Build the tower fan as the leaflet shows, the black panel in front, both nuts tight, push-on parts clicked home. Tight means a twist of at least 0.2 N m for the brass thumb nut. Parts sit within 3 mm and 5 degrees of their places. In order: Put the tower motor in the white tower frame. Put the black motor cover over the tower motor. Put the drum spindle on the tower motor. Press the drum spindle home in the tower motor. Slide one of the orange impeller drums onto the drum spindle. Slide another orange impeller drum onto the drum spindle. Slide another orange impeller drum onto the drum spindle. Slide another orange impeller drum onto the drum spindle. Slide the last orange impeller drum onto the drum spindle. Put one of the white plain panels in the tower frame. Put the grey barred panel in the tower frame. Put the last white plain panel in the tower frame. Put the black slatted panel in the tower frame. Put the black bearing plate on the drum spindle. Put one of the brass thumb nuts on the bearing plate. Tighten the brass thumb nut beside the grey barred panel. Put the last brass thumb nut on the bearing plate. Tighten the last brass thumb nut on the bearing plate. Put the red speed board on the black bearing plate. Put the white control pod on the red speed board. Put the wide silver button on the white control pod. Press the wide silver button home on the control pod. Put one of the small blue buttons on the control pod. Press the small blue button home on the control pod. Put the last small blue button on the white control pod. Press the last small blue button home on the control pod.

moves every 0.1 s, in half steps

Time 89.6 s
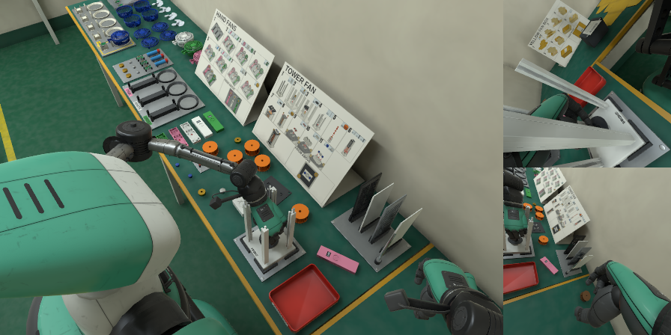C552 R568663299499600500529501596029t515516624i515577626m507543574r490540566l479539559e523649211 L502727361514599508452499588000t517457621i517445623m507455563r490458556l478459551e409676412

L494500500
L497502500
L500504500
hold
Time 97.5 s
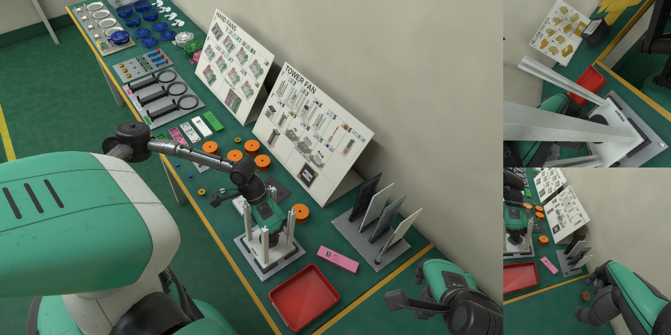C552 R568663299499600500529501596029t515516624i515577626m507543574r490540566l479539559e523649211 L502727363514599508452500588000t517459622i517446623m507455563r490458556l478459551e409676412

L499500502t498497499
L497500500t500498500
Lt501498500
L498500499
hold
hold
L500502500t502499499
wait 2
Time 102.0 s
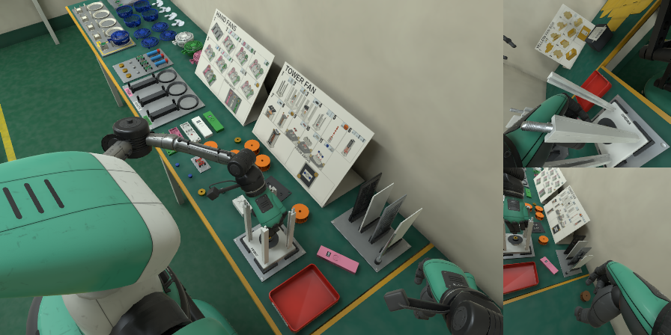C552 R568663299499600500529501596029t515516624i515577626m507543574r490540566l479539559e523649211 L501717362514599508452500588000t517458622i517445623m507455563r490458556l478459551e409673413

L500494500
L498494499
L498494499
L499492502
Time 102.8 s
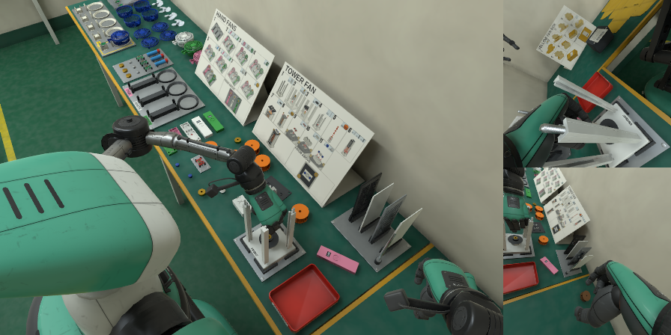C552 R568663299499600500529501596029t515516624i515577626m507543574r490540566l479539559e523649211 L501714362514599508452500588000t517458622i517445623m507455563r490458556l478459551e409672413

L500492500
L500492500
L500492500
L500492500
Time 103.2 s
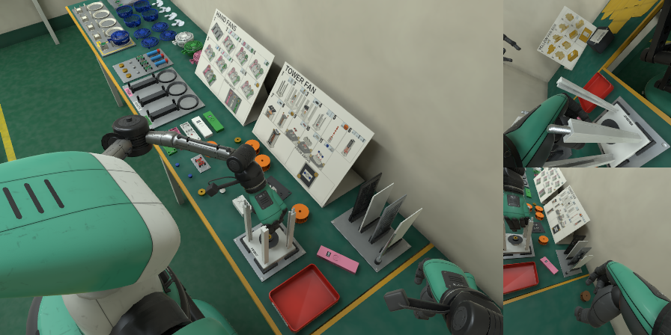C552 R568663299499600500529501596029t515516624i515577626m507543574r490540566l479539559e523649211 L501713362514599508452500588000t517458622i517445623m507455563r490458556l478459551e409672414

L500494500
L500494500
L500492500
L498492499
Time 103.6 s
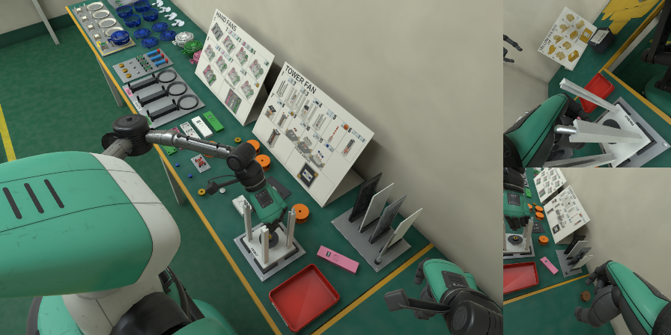C552 R568663299499600500529501596029t515516624i515577626m507543574r490540566l479539559e523649211 L501711362514599508452500588000t517458622i517445623m507455563r490458556l478459551e410671414

L498494499
L500494500
L500494500
L500492500
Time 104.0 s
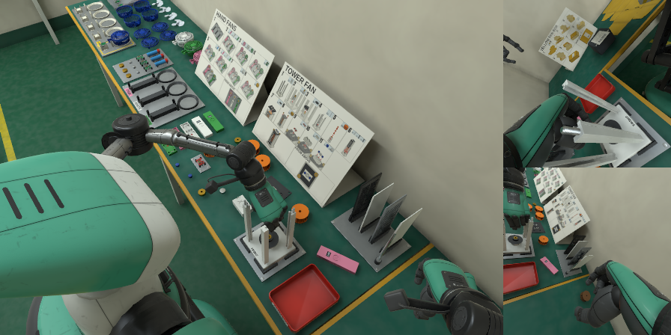C552 R568663299499600500529501596029t515516624i515577626m507543574r490540566l479539559e523649211 L501710362514599508452500588000t517458622i517445623m507455563r490458556l478459551e410671414

L500492500
L500492500
L499494502
L497494500
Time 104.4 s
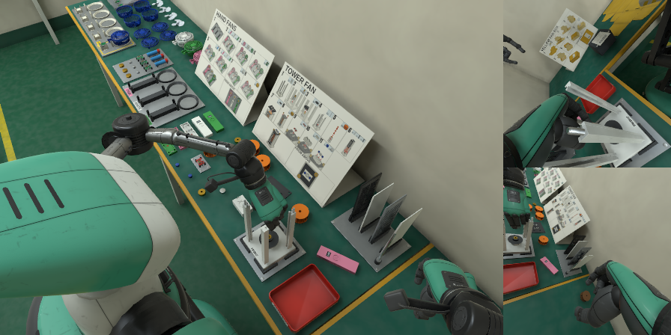C552 R568663299499600500529501596029t515516624i515577626m507543574r490540566l479539559e523649211 L501709362514599508452500588000t517458622i517445623m507455563r490458556l478459551e410670414

L500492500
L500492500
L500492500
L500494500
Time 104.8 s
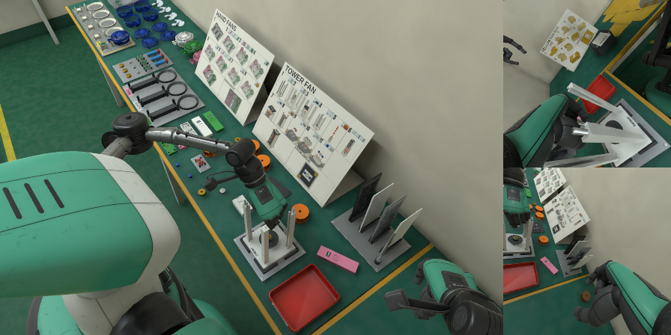C552 R568663299499600500529501596029t515516624i515577626m507543574r490540566l479539559e523649211 L501707362514599508452500588000t517458622i517445623m507455563r490458556l478459551e410670414

L500494500
L500492500
L498492499
L498494499
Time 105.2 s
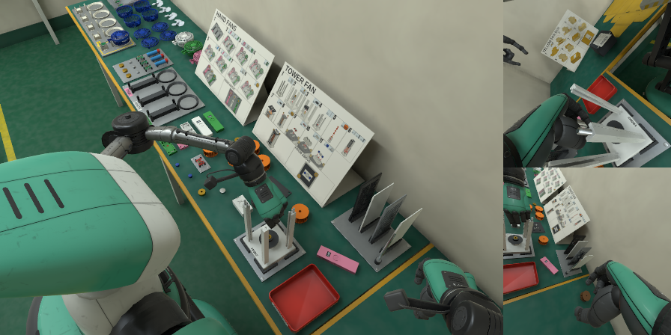C552 R568663299499600500529501596029t515516624i515577626m507543574r490540566l479539559e523649211 L501706362514599508452500588000t517458622i517445623m507455563r490458556l478459551e410669414

L500494500
L500492500
L500492500
L498494499
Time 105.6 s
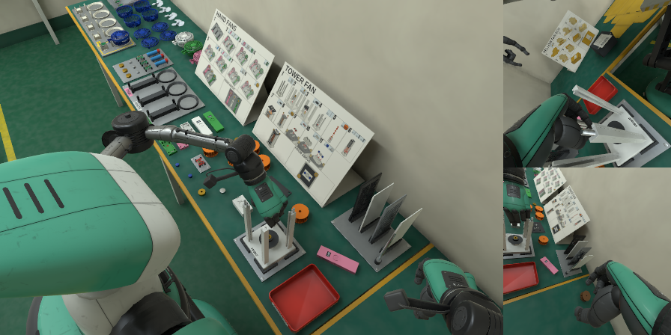C552 R568663299499600500529501596029t515516624i515577626m507543574r490540566l479539559e523649211 L501704362514599508452500588000t517458622i517445623m507455563r490458556l478459551e410669414

L500494500
L500492500
L500492500
L500492500
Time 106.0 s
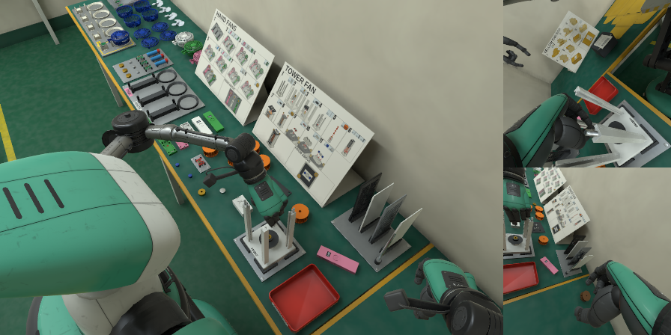C552 R568663299499600500529501596029t515516624i515577626m507543574r490540566l479539559e523649211 L501703362514599508452500588000t517458622i517445623m507455563r490458556l478459551e411668414

L500492500
L500494500
L500494500
L498492499
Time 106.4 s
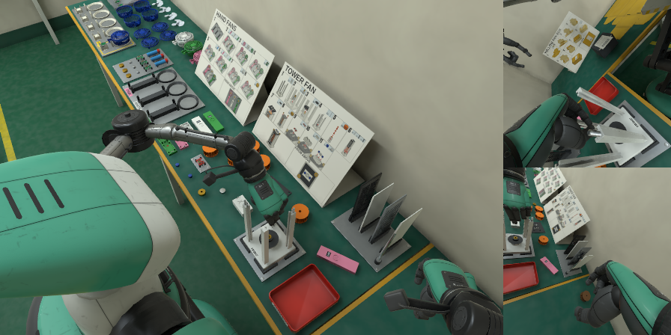C552 R568663299499600500529501596029t515516624i515577626m507543574r490540566l479539559e523649211 L501702362514599508452500588000t517458622i517445623m507455563r490458556l478459551e411668414

L498492499
L500492500
L500494500
L500494500
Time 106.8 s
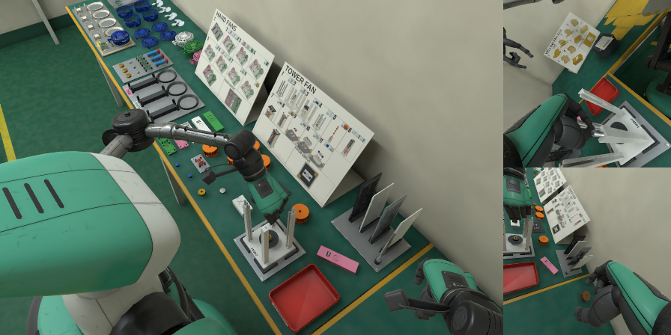C552 R568663299499600500529501596029t515516624i515577626m507543574r490540566l479539559e523649211 L501700362514599508452500588000t517458622i517445623m507455563r490458556l478459551e411667414

L500494500
L500492500
L498492499
L498494499
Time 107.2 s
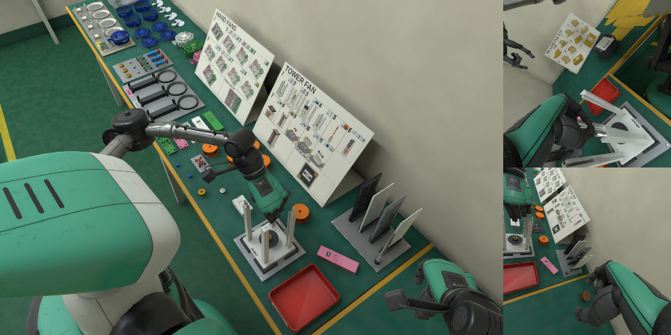C552 R568663299499600500529501596029t515516624i515577626m507543574r490540566l479539559e523649211 L501699362514599508452500588000t517458622i517445623m507455563r490458556l478459551e411667414

L500494500
L500492500
L500492500
L500492500
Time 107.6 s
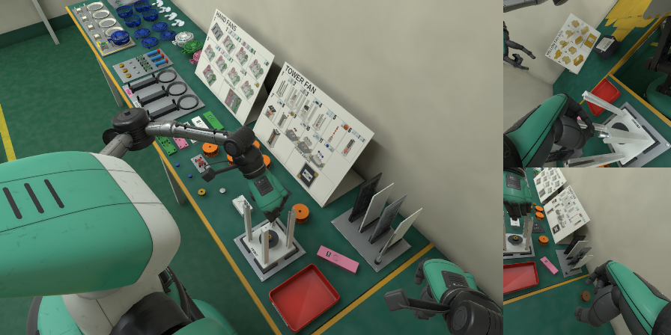C552 R568663299499600500529501596029t515516624i515577626m507543574r490540566l479539559e523649211 L501697362514599508452500588000t517458622i517445623m507455563r490458556l478459551e412666415

L500492500
L500494500
L500494500
L500492500
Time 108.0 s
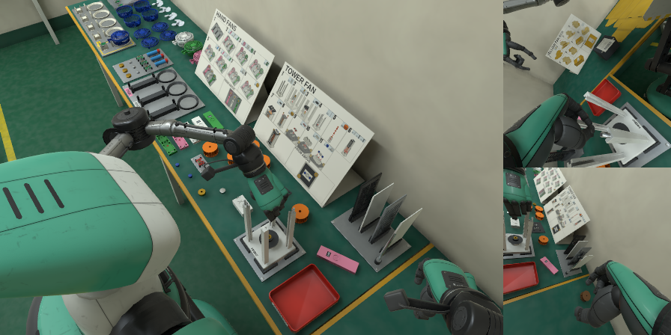C552 R568663299499600500529501596029t515516624i515577626m507543574r490540566l479539559e523649211 L501696362514599508452500588000t517458622i517445623m507455563r490458556l478459551e412666415

L500492500
L498494499
L498494499
L499492502
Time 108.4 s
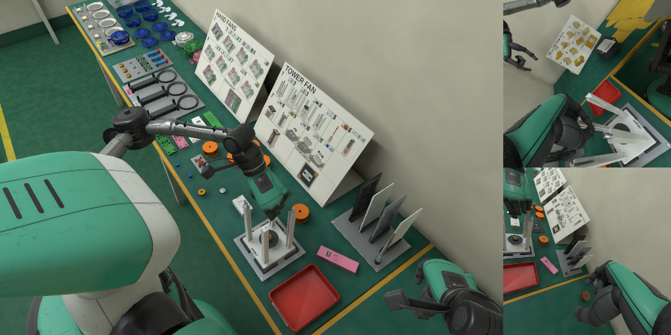C552 R568663299499600500529501596029t515516624i515577626m507543574r490540566l479539559e523649211 L501695362514599508452500588000t517458622i517445623m507455563r490458556l478459551e412665415

L499492502
L500494500
L500494500
L500492500
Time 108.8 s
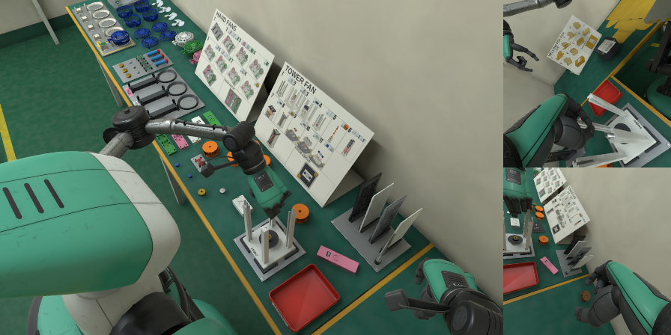C552 R568663299499600500529501596029t515516624i515577626m507543574r490540566l479539559e523649211 L501693362514599508452500588000t517458622i517445623m507455563r490458556l478459551e412665415

L500492500
L498492499
L498494499
L500494500
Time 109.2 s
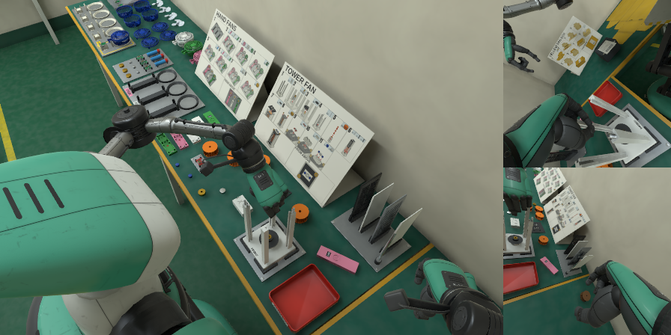C552 R568663299499600500529501596029t515516624i515577626m507543574r490540566l479539559e523649211 L501692362514599508452500588000t517458622i517445623m507455563r490458556l478459551e412664415

L500492500
L500492500
L500494500
L500494500
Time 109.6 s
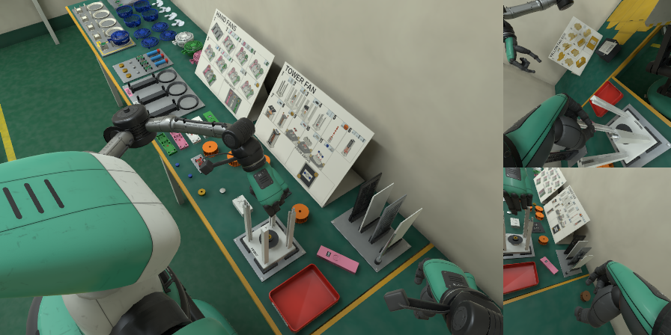C552 R568663299499600500529501596029t515516624i515577626m507543574r490540566l479539559e523649211 L501690362514599508452500588000t517458622i517445623m507455563r490458556l478459551e413664415

L500492500
L500492500
L500492500
L498494499
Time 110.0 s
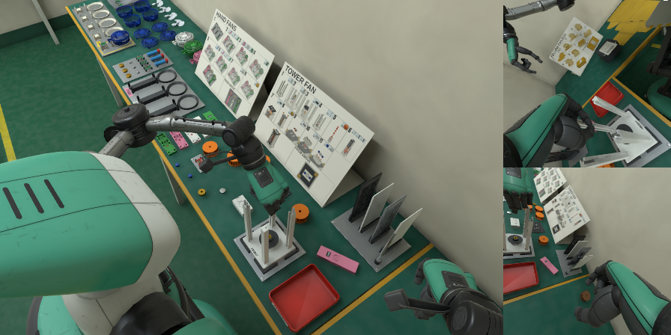C552 R568663299499600500529501596029t515516624i515577626m507543574r490540566l479539559e523649211 L501689362514599508452500588000t517458622i517445623m507455563r490458556l478459551e413663415

L498494499
L499492502
L500492500
L500494500
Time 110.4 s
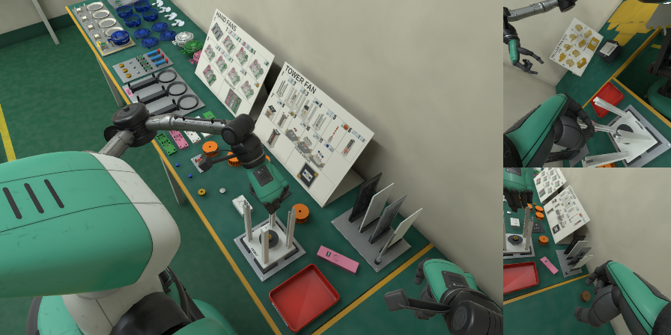C552 R568663299499600500529501596029t515516624i515577626m507543574r490540566l479539559e523649211 L501687362514599508452500588000t517458622i517445623m507455563r490458556l478459551e413663415

L500494500
L500492500
L500492500
L500492500
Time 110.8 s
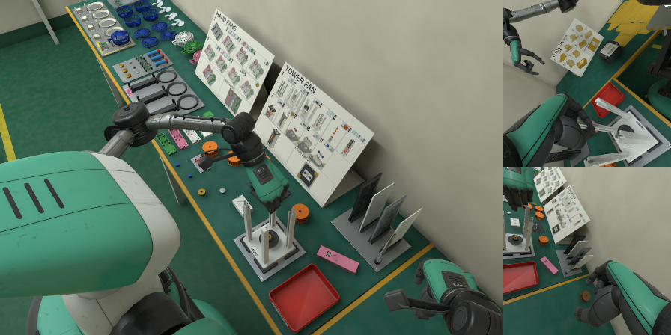C552 R568663299499600500529501596029t515516624i515577626m507543574r490540566l479539559e523649211 L501686362514599508452500588000t517458622i517445623m507455563r490458556l478459551e414662415

L500494500
L500494500
L498494499
L498492499
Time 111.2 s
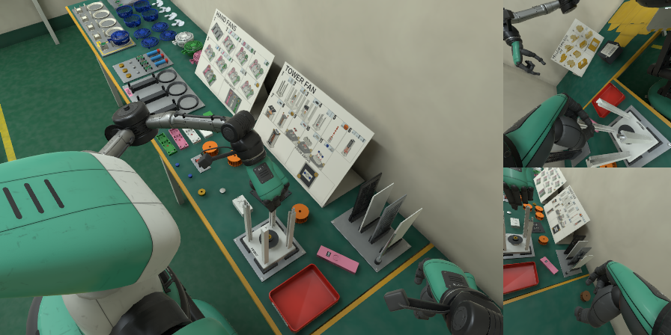C552 R568663299499600500529501596029t515516624i515577626m507543574r490540566l479539559e523649211 L501685362514599508452500588000t517458622i517445623m507455563r490458556l478459551e414662415

L500492500
L500492500
L500492500
L500492500
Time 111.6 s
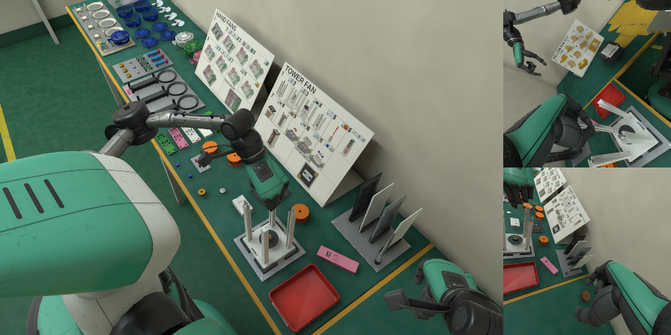C552 R568663299499600500529501596029t515516624i515577626m507543574r490540566l479539559e523649211 L501683362514599508452500588000t517458622i517445623m507455563r490458556l478459551e414661415

L500494500
L498494499
L498492499
L500492500
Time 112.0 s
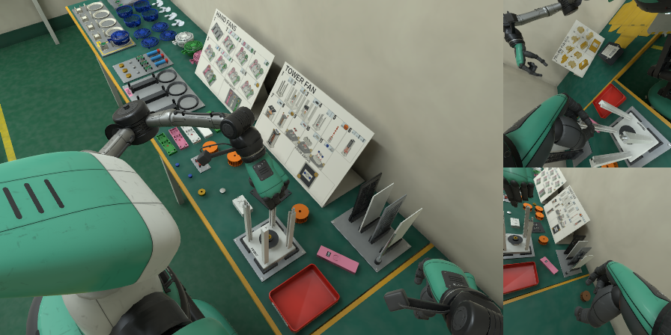C552 R568663299499600500529501596029t515516624i515577626m507543574r490540566l479539559e523649211 L501682362514599508452500588000t517458622i517445623m507455563r490458556l478459551e415661415

L500494500
L500494500
L499492502
L499492502
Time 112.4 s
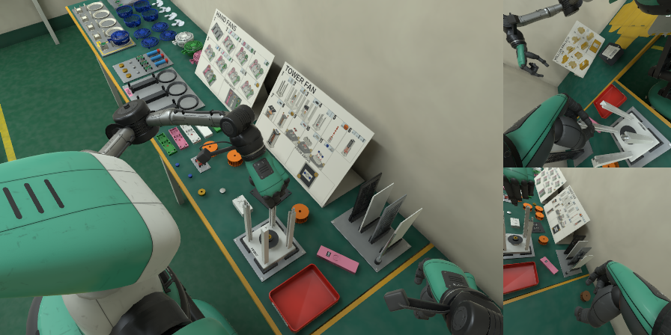C552 R568663299499600500529501596029t515516624i515577626m507543574r490540566l479539559e523649211 L501680362514599508452500588000t517458622i517445623m507455563r490458556l478459551e415660415

L500494500
L498494499
L498494499
L500492500
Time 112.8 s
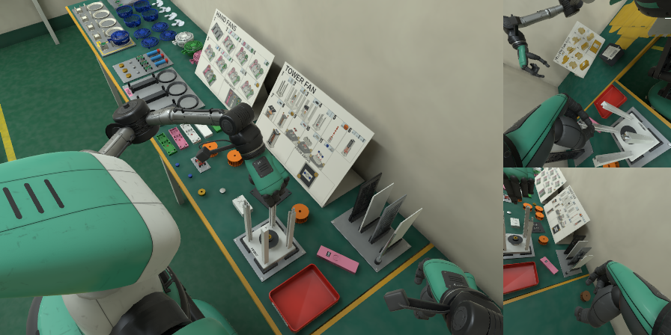C552 R568663299499600500529501596029t515516624i515577626m507543574r490540566l479539559e523649211 L501679362514599508452500588000t517458622i517445623m507455563r490458556l478459551e415660415

L500492500
L500492500
L500492500
L500492500
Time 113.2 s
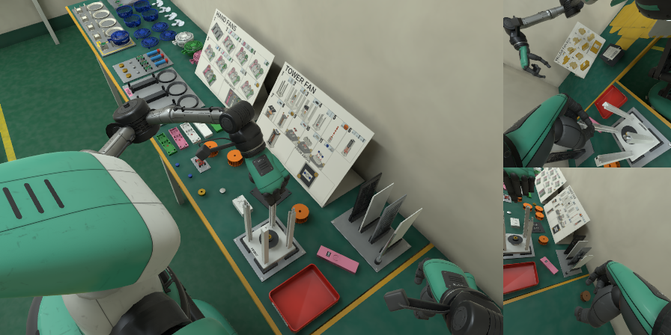C552 R568663299499600500529501596029t515516624i515577626m507543574r490540566l479539559e523649211 L501678362514599508452500588000t517458622i517445623m507455563r490458556l478459551e416659415

L500494500
L500494500
L498492499
L498492499
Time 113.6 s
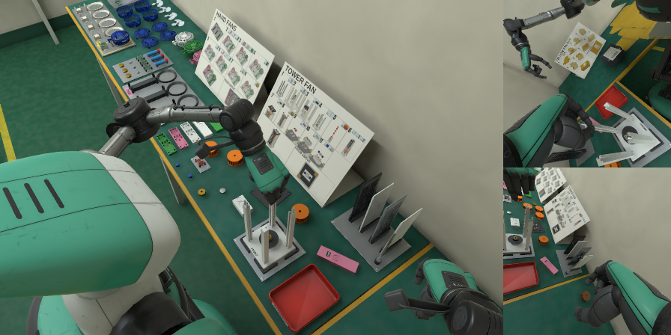C552 R568663299499600500529501596029t515516624i515577626m507543574r490540566l479539559e523649211 L501676362514599508452500588000t517458622i517445623m507455563r490458556l478459551e416658415

L500494500
L500494500
L500494500
L500492500
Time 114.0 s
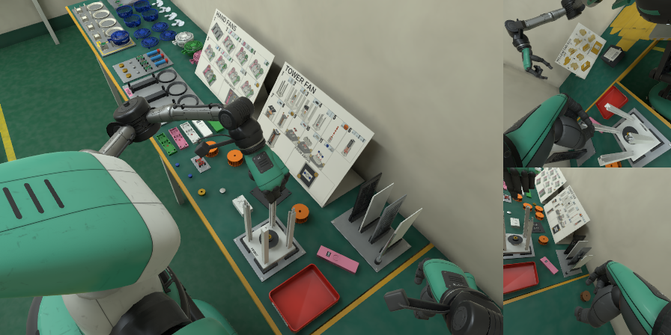C552 R568663299499600500529501596029t515516624i515577626m507543574r490540566l479539559e523649211 L501675362514599508452500588000t517458622i517445623m507455563r490458556l478459551e416658415

L500492500
L500494500
L500494500
L500492500
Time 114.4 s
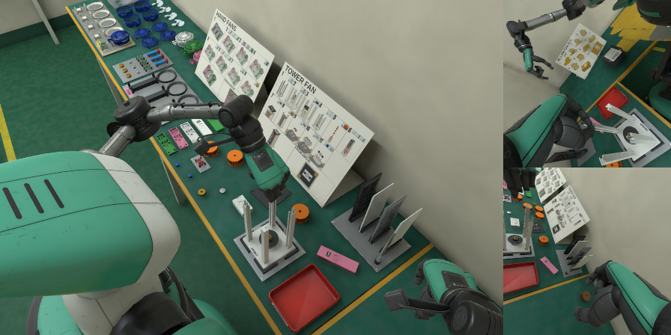C552 R568663299499600500529501596029t515516624i515577626m507543574r490540566l479539559e523649211 L501674362514599508452500588000t517458622i517445623m507455563r490458556l478459551e417657415

L498492499
L498494499
hold
hold
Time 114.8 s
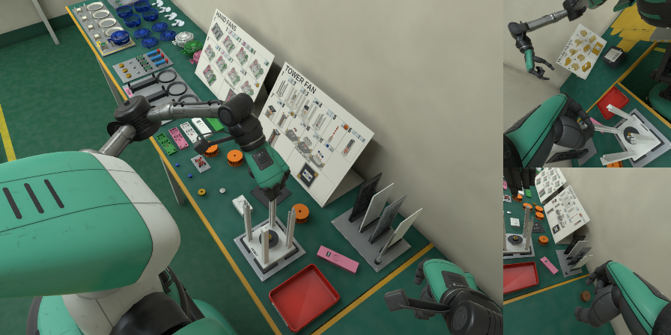C552 R568663299499600500529501596029t515516624i515577626m507543574r490540566l479539559e523649211 L501672362514599508452500587000t517458622i517445623m507455563r490458556l478459551e417657415

hold
L499510502
L499522502
L500528500
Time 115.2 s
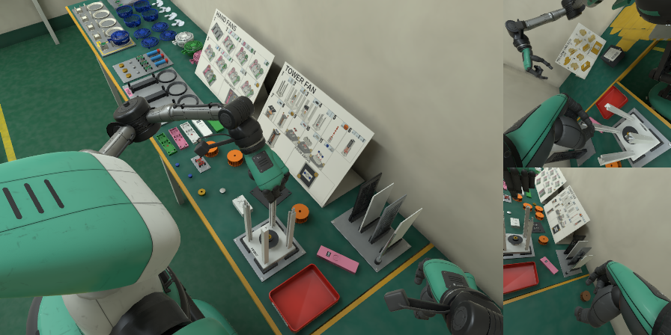C552 R568663299499600500529501596029t515516624i515577626m507543574r490540566l479539559e523649211 L501675362514599508452500588000t517458622i517445623m507455563r490458556l478459551e416658415

L500528500
L500528500
L500526500
L500526500
